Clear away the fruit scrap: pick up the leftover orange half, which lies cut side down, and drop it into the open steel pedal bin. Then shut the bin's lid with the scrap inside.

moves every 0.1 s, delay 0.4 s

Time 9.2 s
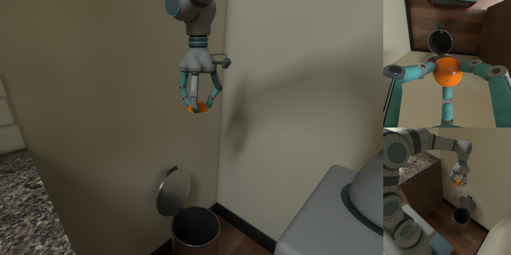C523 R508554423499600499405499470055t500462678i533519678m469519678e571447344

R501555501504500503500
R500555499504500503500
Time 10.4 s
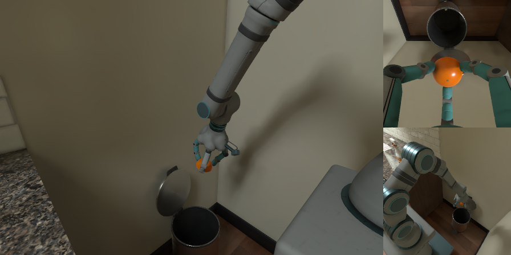C523 R513620430478595523405484473055t500462678i533519678m469519678e558463360

R499555499510499510500
R497554500509500509500
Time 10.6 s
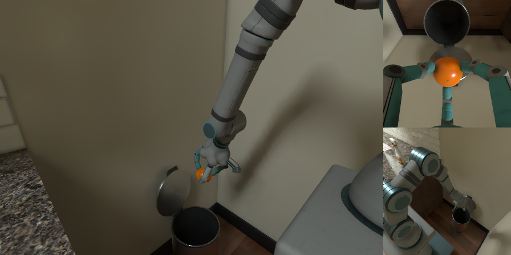C523 R513635430469589532407478472055t500462678i533519678m469519678e552474366

R495553502508500508500
R493551505507500507500
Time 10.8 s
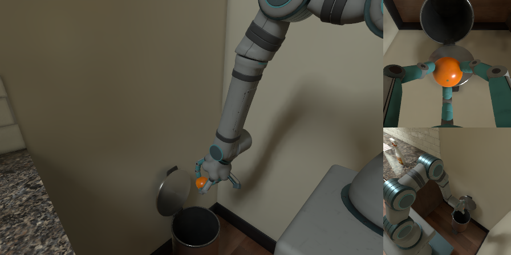C523 R513647431462584539409473469055t500462678i532520678m469519678e547486371

R492549507505500505500
R490548508504500503500
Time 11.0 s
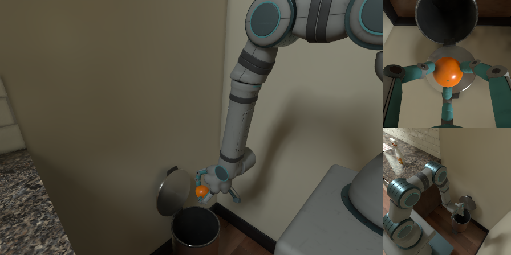C523 R513656431458580543410470468055t500462678i532520678m469519678e545492373

R489547509503500502500
R488546510502500502500
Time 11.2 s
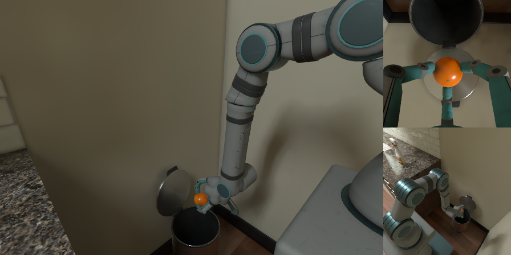C523 R512668432454575547412467466055t500462678i532520678m469519678e542506377

R488544510502500502500
R490540508
